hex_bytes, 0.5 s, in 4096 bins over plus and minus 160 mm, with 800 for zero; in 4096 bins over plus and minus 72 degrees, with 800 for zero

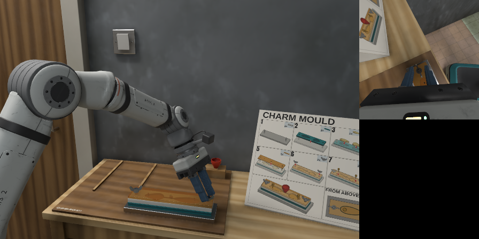R 74 424 722, 41 87 -27, -54 0 -84, 28. Base. Camera 498, 0 28 96, 100 0 0

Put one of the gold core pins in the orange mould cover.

8687E470C8037F77E2BF0800800800
